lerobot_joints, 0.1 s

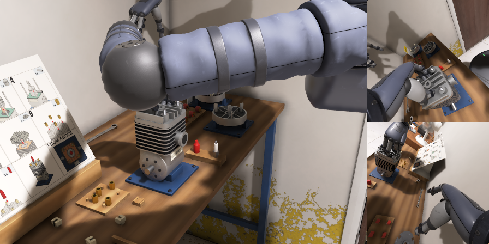R joints 107 57 -112 75 130 -61 -54, 601 -326 1092, 0 0 -100, 48 88 0, 96, tips 15 -12 123, 24 104 125, 7 106 125, -10 40 66, -21 39 59. L joints 80 27 -89 94 106 -57 -44, 466 -24 995, 1 -1 -100, 25 97 -1, 30, tips 15 -27 124, 24 -72 125, 6 -72 125, -10 -43 56, -22 -42 51. Torso joints 754. Base. Camera 176 841 1380, 24 -88 -42, -97 -25 -1
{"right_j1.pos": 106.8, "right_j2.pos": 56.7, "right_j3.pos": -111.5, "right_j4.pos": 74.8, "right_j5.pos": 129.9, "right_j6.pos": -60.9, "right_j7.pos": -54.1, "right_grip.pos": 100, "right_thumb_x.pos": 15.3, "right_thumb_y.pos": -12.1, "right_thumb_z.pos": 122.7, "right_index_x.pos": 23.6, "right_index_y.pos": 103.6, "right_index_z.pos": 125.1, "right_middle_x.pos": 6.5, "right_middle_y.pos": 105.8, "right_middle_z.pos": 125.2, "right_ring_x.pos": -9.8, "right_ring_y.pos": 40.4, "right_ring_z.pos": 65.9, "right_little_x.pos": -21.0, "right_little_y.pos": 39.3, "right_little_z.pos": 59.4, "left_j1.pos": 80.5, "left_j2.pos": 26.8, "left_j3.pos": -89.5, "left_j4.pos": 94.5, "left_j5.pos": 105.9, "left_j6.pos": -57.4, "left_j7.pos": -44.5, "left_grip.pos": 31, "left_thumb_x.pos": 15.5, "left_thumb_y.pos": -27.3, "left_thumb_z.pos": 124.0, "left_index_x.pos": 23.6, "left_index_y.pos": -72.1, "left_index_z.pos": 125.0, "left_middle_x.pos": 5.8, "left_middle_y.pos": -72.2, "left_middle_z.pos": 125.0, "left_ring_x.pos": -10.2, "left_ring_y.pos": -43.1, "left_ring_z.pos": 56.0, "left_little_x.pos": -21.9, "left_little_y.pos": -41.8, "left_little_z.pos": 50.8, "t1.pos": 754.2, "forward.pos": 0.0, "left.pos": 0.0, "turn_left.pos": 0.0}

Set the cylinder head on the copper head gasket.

{"right_j1.pos": 106.8, "right_j2.pos": 56.7, "right_j3.pos": -111.5, "right_j4.pos": 74.8, "right_j5.pos": 129.9, "right_j6.pos": -60.9, "right_j7.pos": -54.2, "right_grip.pos": 100, "right_thumb_x.pos": 15.2, "right_thumb_y.pos": -12.2, "right_thumb_z.pos": 122.7, "right_index_x.pos": 23.7, "right_index_y.pos": 105.3, "right_index_z.pos": 124.4, "right_middle_x.pos": 6.6, "right_middle_y.pos": 106.0, "right_middle_z.pos": 125.3, "right_ring_x.pos": -9.8, "right_ring_y.pos": 40.5, "right_ring_z.pos": 66.0, "right_little_x.pos": -20.6, "right_little_y.pos": 39.3, "right_little_z.pos": 59.3, "left_j1.pos": 80.5, "left_j2.pos": 26.8, "left_j3.pos": -89.5, "left_j4.pos": 94.4, "left_j5.pos": 105.9, "left_j6.pos": -57.4, "left_j7.pos": -44.6, "left_grip.pos": 34, "left_thumb_x.pos": 15.4, "left_thumb_y.pos": -25.7, "left_thumb_z.pos": 124.0, "left_index_x.pos": 23.6, "left_index_y.pos": -74.7, "left_index_z.pos": 125.0, "left_middle_x.pos": 5.8, "left_middle_y.pos": -74.3, "left_middle_z.pos": 125.0, "left_ring_x.pos": -10.6, "left_ring_y.pos": -42.6, "left_ring_z.pos": 55.7, "left_little_x.pos": -21.6, "left_little_y.pos": -41.8, "left_little_z.pos": 50.7, "t1.pos": 754.2, "forward.pos": 0.1, "left.pos": 0.0, "turn_left.pos": 0.0}
